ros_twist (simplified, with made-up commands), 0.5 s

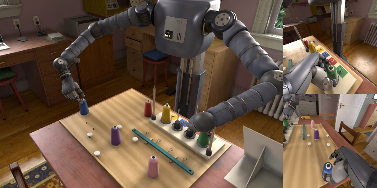R 510 -315 114, -35 37 -86, 73 69 0, 33, tips 15 14 124, 16 79 126, 6 43 74, -10 40 66, -21 39 60. L 314 315 110, -45 21 -87, 44 90 -1, 33, tips 15 -14 124, 15 -79 126, 7 -43 74, -10 -40 66, -21 -39 60. Base. Camera 1048 582 746, -65 -56 -52, -65 76 -1

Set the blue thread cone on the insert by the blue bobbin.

right_twist: {linear: {x: 0.000, y: 0.000, z: -0.040}, angular: {x: 0.00, y: -0.01, z: 0.00}}
right_gripper: {position: 0.024}
right_thumb: {thumb_x: 0.000, thumb_y: 0.013, thumb_z: 0.000}
right_index: {index_x: 0.000, index_y: -0.015, index_z: 0.000}
right_middle: {middle_x: 0.000, middle_y: 0.000, middle_z: 0.000}
right_ring: {ring_x: 0.000, ring_y: 0.000, ring_z: 0.000}
right_little: {little_x: 0.000, little_y: 0.000, little_z: 0.000}
left_twist: {linear: {x: 0.000, y: 0.000, z: 0.000}, angular: {x: 0.00, y: 0.00, z: 0.00}}
left_gripper: {position: 0.033}
left_thumb: {thumb_x: 0.000, thumb_y: 0.000, thumb_z: 0.000}
left_index: {index_x: 0.000, index_y: 0.000, index_z: 0.000}
left_middle: {middle_x: 0.000, middle_y: 0.000, middle_z: 0.000}
left_ring: {ring_x: 0.000, ring_y: 0.000, ring_z: 0.000}
left_little: {little_x: 0.000, little_y: 0.000, little_z: 0.000}
cmd_vel: {linear: {x: 0.000, y: 0.000}, angular: {z: 0.000}}
